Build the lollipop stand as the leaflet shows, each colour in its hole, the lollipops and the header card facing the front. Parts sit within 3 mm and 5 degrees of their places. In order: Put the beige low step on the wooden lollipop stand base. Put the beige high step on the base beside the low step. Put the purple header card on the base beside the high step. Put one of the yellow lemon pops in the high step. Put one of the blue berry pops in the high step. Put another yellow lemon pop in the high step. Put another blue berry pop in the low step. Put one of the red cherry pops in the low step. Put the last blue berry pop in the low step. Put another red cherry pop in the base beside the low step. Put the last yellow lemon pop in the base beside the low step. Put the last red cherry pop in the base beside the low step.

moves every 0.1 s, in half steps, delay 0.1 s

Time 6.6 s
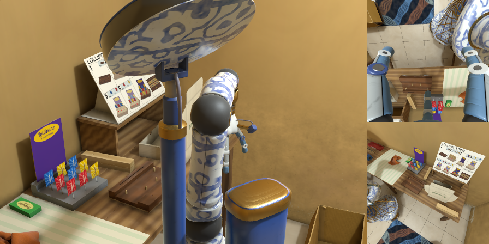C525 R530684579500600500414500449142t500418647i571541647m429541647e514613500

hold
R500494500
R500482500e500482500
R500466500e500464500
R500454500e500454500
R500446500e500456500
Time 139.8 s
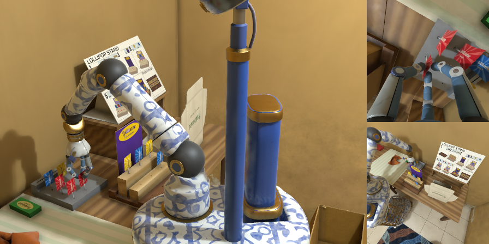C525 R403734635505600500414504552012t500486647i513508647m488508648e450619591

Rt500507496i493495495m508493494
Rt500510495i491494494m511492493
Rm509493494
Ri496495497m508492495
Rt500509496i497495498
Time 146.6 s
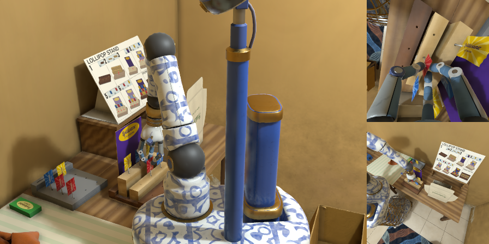C525 R466725645486599494418492557012t500483647i511507646m489507646e487602596

Ri506503500
Rt500497500i505503501
Ri504502501
hold
Rm499501500
hold
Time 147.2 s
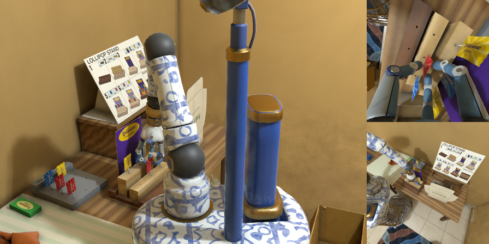C525 R466725645486599494418492557026t500479647i518511647m482510646e487602596

hold
R504490501
R504476501
R500460498
R496450491
R480450467500500498500
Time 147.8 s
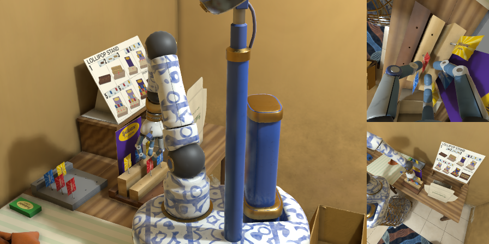C525 R465717644486599494418492557026t500479647i518511647m482511646e488598590

R465458444501498496500
R447466428501498496500
R434474421501498496500
R424486423501498496500
R416496430501498496500
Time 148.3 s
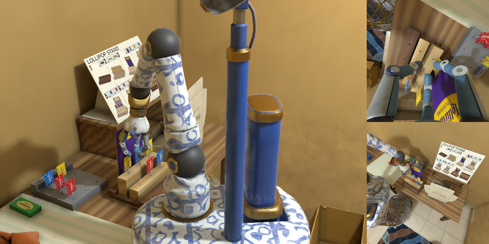C525 R450708626490599496417494556026t500479647i518511647m482511646e490593574

R405508448501498494500
R398516469501498494500
R395524495501498496500
R395526513501500496500
R396528528501500496500
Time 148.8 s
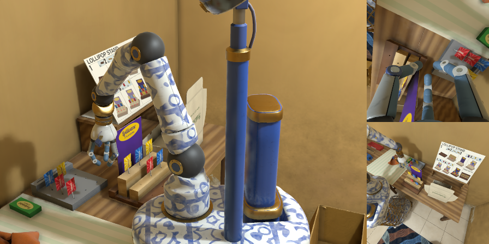C525 R422712620496600498416498555026t500479647i518511647m482511646e475598577

R399528534503498496500
R398526538503498496500
R398524540503498496500
R398522538503498496500
R401520535503498496500
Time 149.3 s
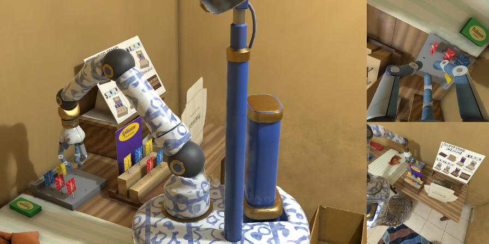C525 R394718629502600499416502554026t500479647i518511647m482511646e453614585

R406518530503498496500
R416516524502498498500
R436514515
R455512511502500500500
R474512507
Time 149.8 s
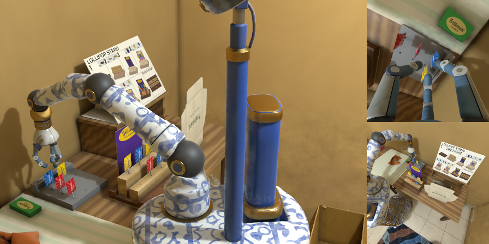C525 R373721635505600501415504553026t500479647i518511647m482511646e439633590

R487512502
R498510500
R504508501
hold
R506502499
